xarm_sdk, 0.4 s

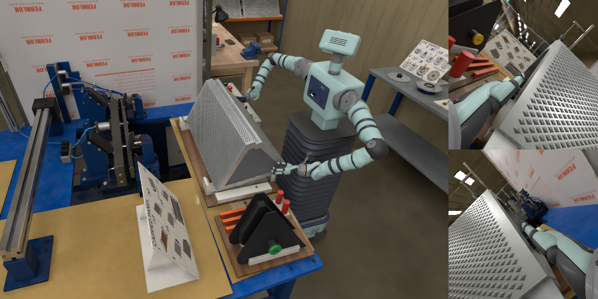R 446 -297 1022, 47 88 -4, 88 -47 -7, 0, tips 54 81 67, 19 68 89, 4 70 94. L 446 285 1022, 47 -88 -4, -88 -47 8, 0, tips 53 -80 67, 20 -67 88, 4 -71 93. Base. Camera 1090 1257 1984, -28 -73 -62, -95 31 5
right.set_servo_cartesian([446.1, -296.8, 1021.8, -117.4, -85.2, -0.8])
right.set_gripper_position(0)
right.move_thumb(54.3, 80.7, 67.0)
right.move_index(19.4, 67.9, 88.6)
right.move_middle(3.8, 70.4, 93.7)
left.set_servo_cartesian([445.8, 285.2, 1022.3, 116.5, -85.1, 1.5])
left.set_gripper_position(0)
left.move_thumb(53.5, -80.2, 67.1)
left.move_index(19.8, -67.2, 88.4)
left.move_middle(4.2, -70.5, 93.4)
base.move(0.0, 0.0, 0.0)

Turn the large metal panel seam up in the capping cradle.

right.set_servo_cartesian([444.8, -282.7, 1022.8, -117.6, -85.2, -0.5])
right.move_thumb(53.7, 80.1, 67.6)
right.move_index(19.3, 68.3, 88.6)
left.set_servo_cartesian([444.7, 271.2, 1022.3, 116.8, -85.1, 1.0])
left.move_thumb(53.5, -80.3, 67.1)
left.move_index(19.8, -67.8, 88.1)
left.move_middle(4.2, -70.6, 93.4)
base.move(-0.1, 0.0, 0.0)
